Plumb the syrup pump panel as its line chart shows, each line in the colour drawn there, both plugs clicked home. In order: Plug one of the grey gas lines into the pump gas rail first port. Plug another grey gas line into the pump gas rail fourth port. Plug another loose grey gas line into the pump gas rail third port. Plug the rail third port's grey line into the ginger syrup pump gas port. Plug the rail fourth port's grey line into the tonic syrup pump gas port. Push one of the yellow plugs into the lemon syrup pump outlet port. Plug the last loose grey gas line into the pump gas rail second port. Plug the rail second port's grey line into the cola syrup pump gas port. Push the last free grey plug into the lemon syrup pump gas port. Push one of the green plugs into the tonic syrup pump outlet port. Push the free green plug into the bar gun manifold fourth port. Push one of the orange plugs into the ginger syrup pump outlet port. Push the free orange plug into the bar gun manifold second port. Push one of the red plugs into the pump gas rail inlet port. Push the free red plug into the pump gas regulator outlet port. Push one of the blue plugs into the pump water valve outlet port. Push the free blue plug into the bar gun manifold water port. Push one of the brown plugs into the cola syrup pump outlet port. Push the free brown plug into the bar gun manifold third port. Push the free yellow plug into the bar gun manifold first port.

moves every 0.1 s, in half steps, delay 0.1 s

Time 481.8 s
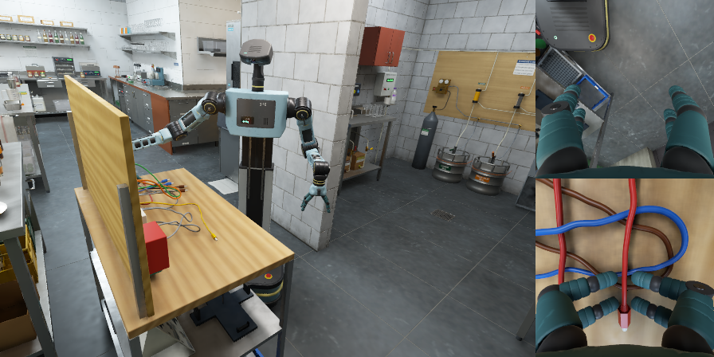C523 R327671596511599488424501435011t519486609i519514609m481514609r481486609e378602651 L570675580500600500600500495112t519566631i519434631m481434631r481566631e567620656

Rt500505500i500495500m500495500r500505500
Rt500505500i500495500m500495500r500505500
Rt500505500i500495500m500501500r500499500
Rt500506500i500495500m500501500
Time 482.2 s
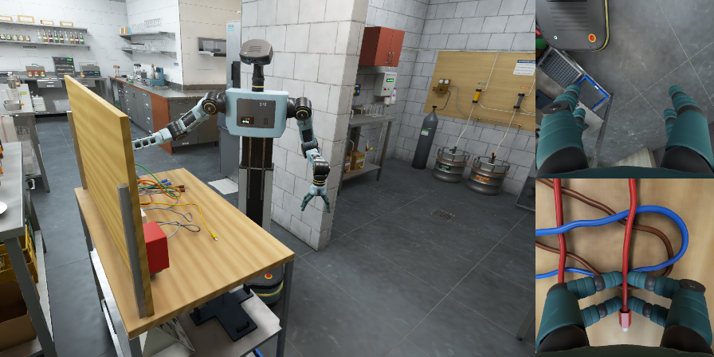C523 R327671596511599488424501435002t519491610i519510610m481510610r481490610e378602651 L570675580500600500600500495112t519566631i519434631m481434631r481566631e567620656

R502500500t500504497i500494496m500493496r500507496
Rt500510490i500485487m500484488r500516488
Rt500515484i500478477m500478479r500522480
Rt500516484i500477476m500477477r500523478
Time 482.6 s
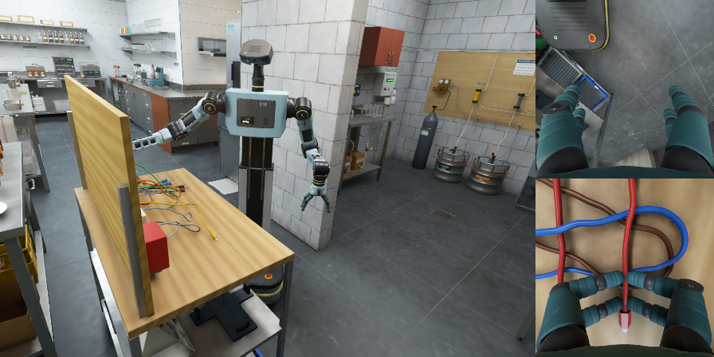C523 R327671596511599488424501435001t519492610i519509610m481510609r481490609e378602651 L570675580500600500600500495112t519566631i519434631m481434631r481566631e567620656

Ri500478477r500522478
Rm500478478
hold
R501500502
hold
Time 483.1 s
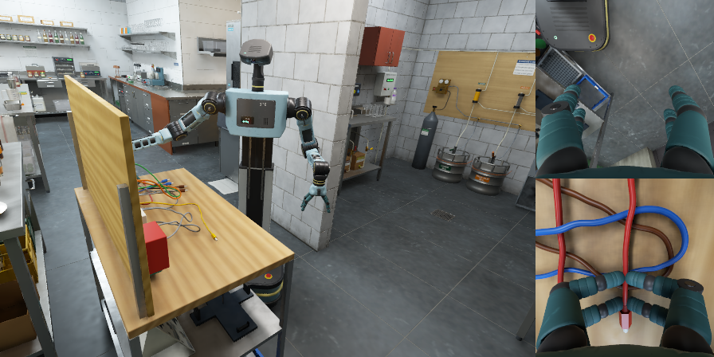C523 R327671596511599488424501435000t519493610i519508609m481509609r481491609e378602651 L570675580500600500600500495112t519566631i519434631m481434631r481566631e567620656

hold
R502500500
hold
hold
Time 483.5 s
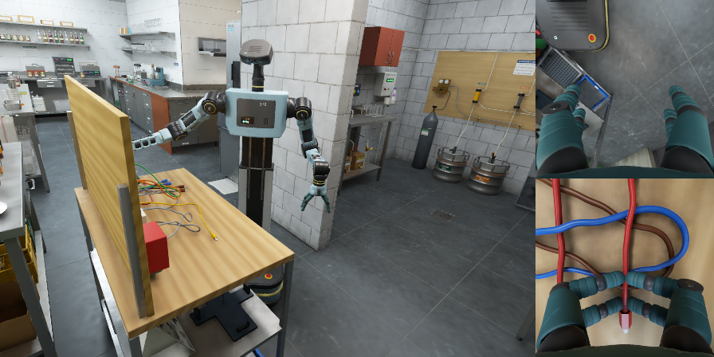C523 R326672596511599488424501435000t519493610i519508609m481509609r481491609e378602651 L570675580500600500600500495112t519566631i519434631m481434631r481566631e567620656

hold
hold
R501480504500500502500
R498460516501500502500
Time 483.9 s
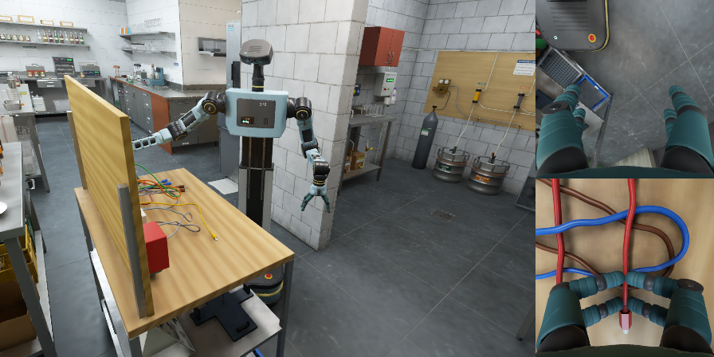C523 R327672596511599488424501435000t519493610i519508609m481509609r481491609e378602651 L570675580500600500600500495112t519566631i519434631m481434631r481566631e567620656

R487448554508502508500
R478448598514504512500
R487450631517502514500
R504450645517498514500
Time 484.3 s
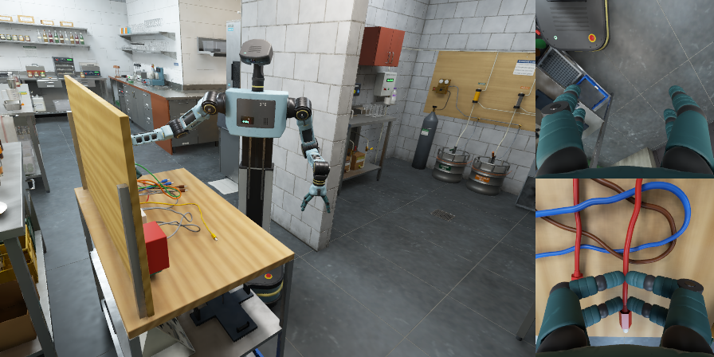C523 R324664606506600493423500436000t519493610i519508609m481509609r481491609e378600658 L570675580500600500600500495112t519566631i519434631m481434631r481566631e567620656

R537442638514490510500
R567436625509482506500t500515485
R591428608505472503500e593492599
R605422593504462501500e600490590
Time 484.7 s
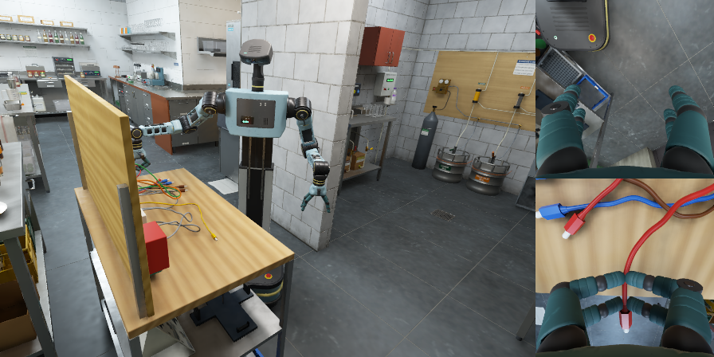C523 R330655628500600499427499432000t519494609i519508609m481509609r481491609e387598675 L570675580500600500600500495112t519566631i519434631m481434631r481566631e567620656

R614412566502448499500t500514487i500479478e594488572
R616406540503436497500e581490555
R607412518503432497500e562488540
R589426505503440497500
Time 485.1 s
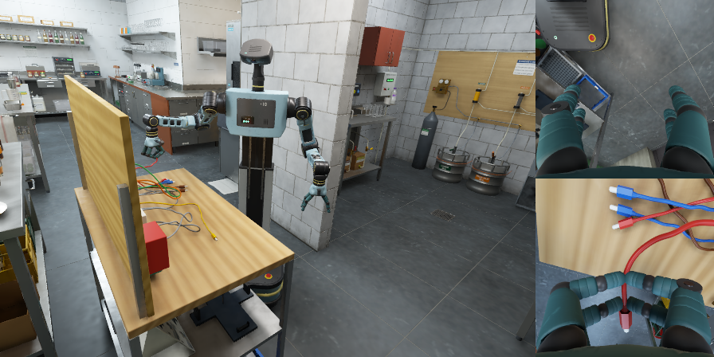C523 R348640639499600499450499413000t519494608i519507609m481509609r481491609e403596689 L571675580500600500600500495112t519566631i519434631m481434631r481566631e567620656

R558454498501458496500
hold
hold
R502498499
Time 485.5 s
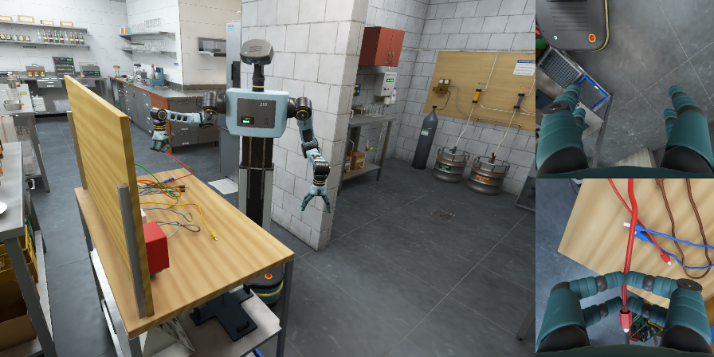C523 R357633639499600500471500404000t519494608i519507609m481509609r481491609e409594692 L571675580500600500600500495112t519566631i519434631m481434631r481566631e567620656

hold
hold
hold
hold
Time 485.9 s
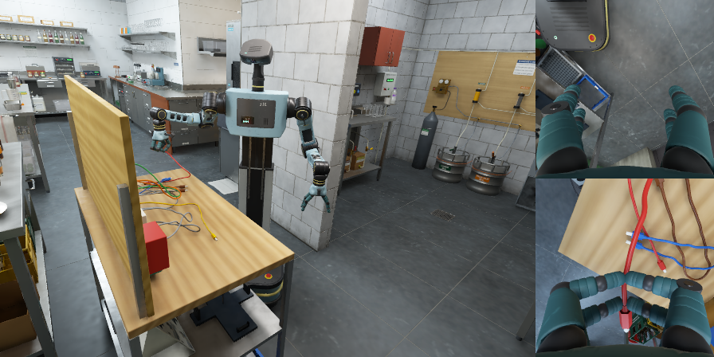C523 R357632639500600500471500404000t519494608i519507609m481509609r481491609e409594692 L571675580500600500600500495112t519566631i519434631m481434631r481566631e567620656

hold
hold
hold
hold
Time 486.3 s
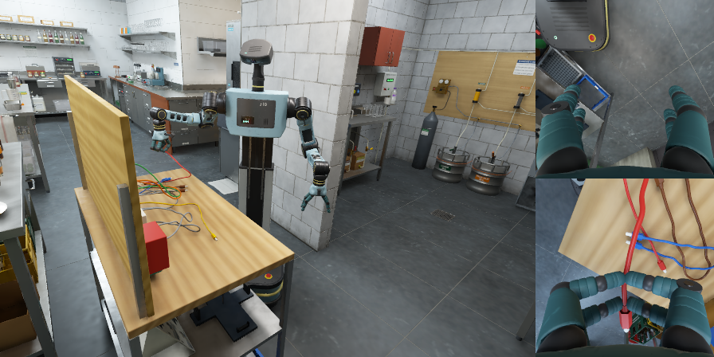C523 R357632639500600500471500404000t519494608i519507609m481509609r481491609e409594692 L571675580500600500600500495112t519566631i519434631m481434631r481566631e567620656

hold
hold
B503502500
B510508500
B519517500
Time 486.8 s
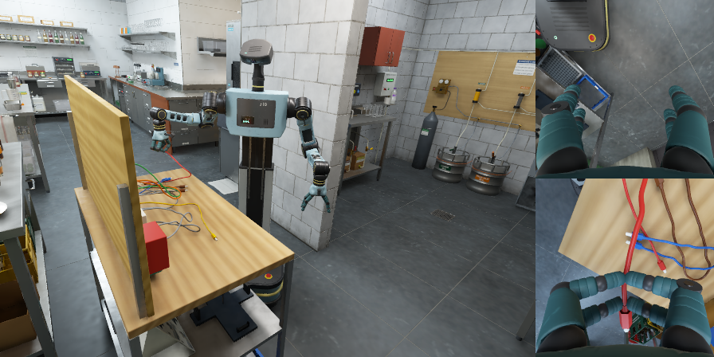C523 R357633639500600500471500404000t519494608i519507609m481509609r481491609e409594692 L571675580500600500600500495112t519566631i519434631m481434631r481566631e567620656

B529525500
B537532500
B544537500
B548541500
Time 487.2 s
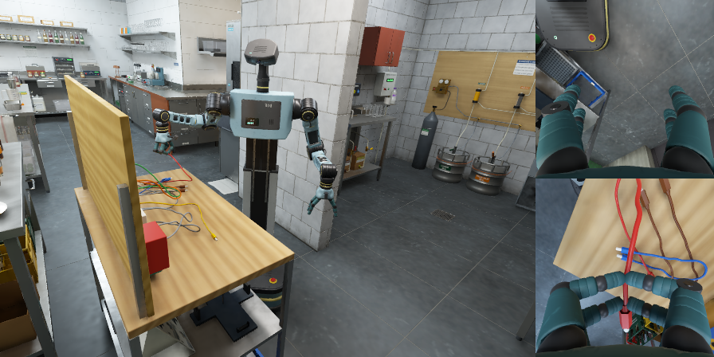C523 R366633627500600500471500404000t519494608i519507609m481509609r481491609e418594681 L580675568500600500600500495112t519566631i519434631m481434631r481566631e576620644

B550543500
B549542500
B547540500
B543536500
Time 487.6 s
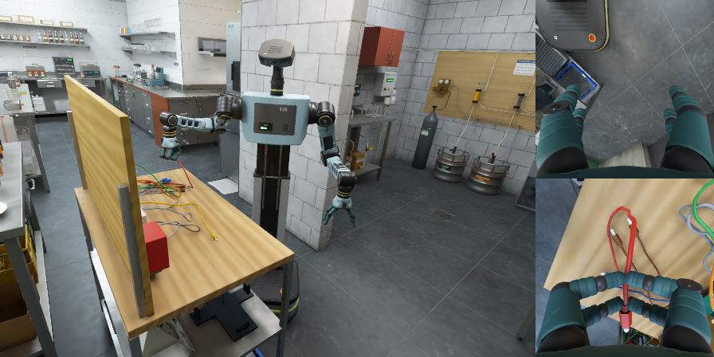C523 R381633608500600500471500404000t519494608i519507609m481509609r481491609e434594659 L594675549500600500600500495112t519566631i519434631m481434631r481566631e593620623

B537531500
B528524500
B519517500
B509508500
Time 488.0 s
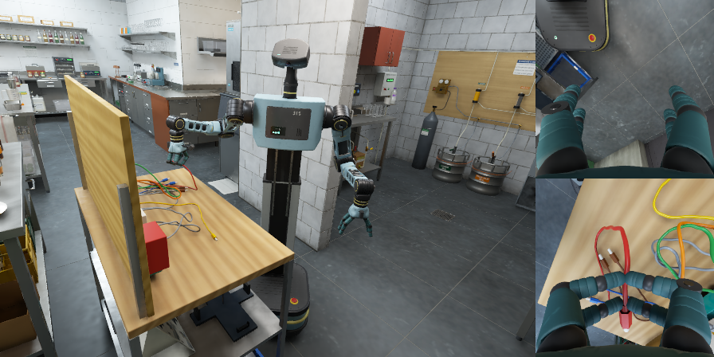C523 R396632588500600500471500404000t519494608i519507609m481509609r481491609e447594643 L609675529500600501600500495112t519566631i519434631m481434631r481566631e605620606

hold
hold
hold
hold
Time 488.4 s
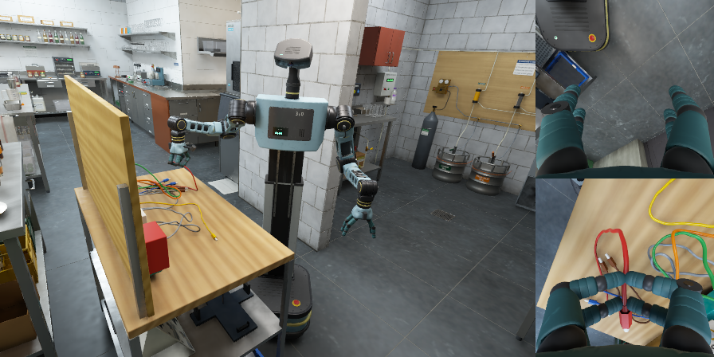C523 R397632587500600500471500404000t519494608i519507609m481509609r481491609e449594641 L611675528500600500600500495112t519566631i519434631m481434631r481566631e607620604

hold
hold
hold
hold
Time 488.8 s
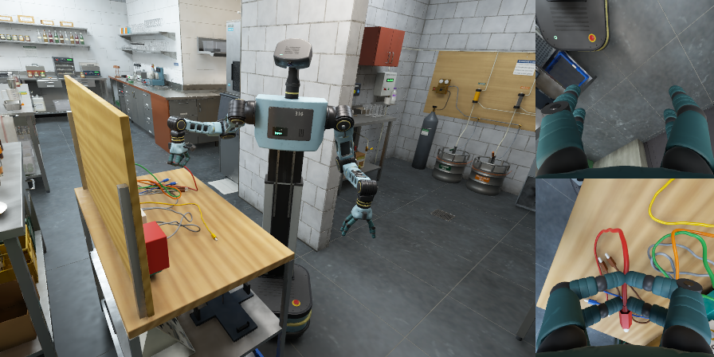C523 R397632587500600500471500404000t519494608i519507609m481509609r481491609e449594641 L611675528500600500600500495112t519566631i519434631m481434631r481566631e607620604

hold
hold
hold
R496470499500498508500
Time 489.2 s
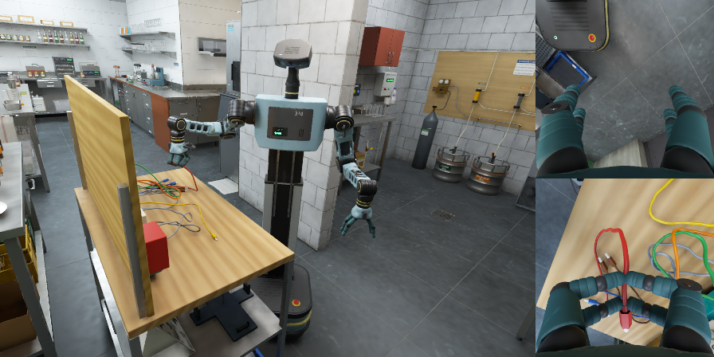C523 R397633587500600500471500404000t519494608i519507609m481509609r481491609e449594641 L611675528500600500600500495112t519566631i519434631m481434631r481566631e607620604

R492438500498496516500
R483398502498494526500
R479374503498492533500
R477356503497490538500
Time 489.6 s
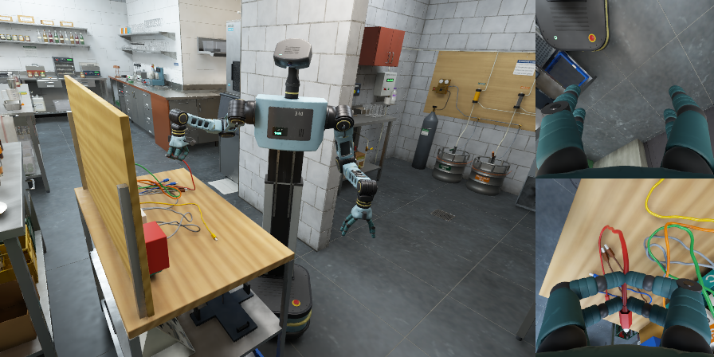C523 R396624587493600499473497404000t519494608i519507609m481509609r481491609e449592641 L611675528500600500600500495112t519566631i519434631m481434631r481566631e607620604

R477354503497488538500
R479370501498488534500
R483394502497490528500
R489432502498494518500
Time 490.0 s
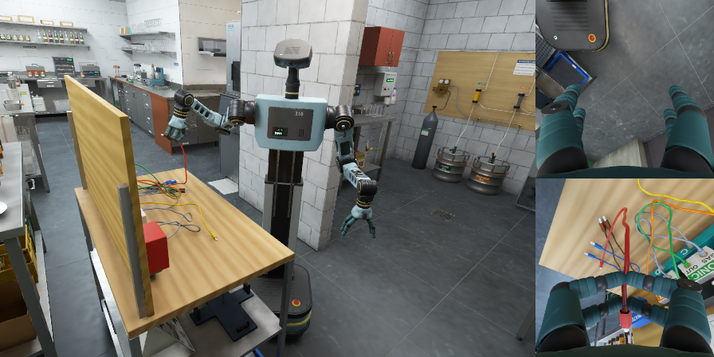C523 R391601588472596496480490402000t519494608i519507609m481509609r481491609e445589642 L611675528500600500600500495112t519566631i519434631m481434631r481566631e607620604

R494464501
hold
hold
hold
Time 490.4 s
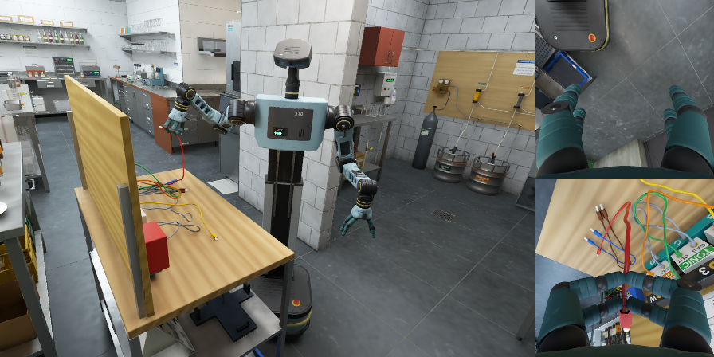C523 R390592588465594494484488402000t519494608i519507609m481509609r481491609e442587642 L611675528500600500600500495112t519566631i519434631m481434631r481566631e607620604

hold
hold
B503502500
B511509500
B521519500
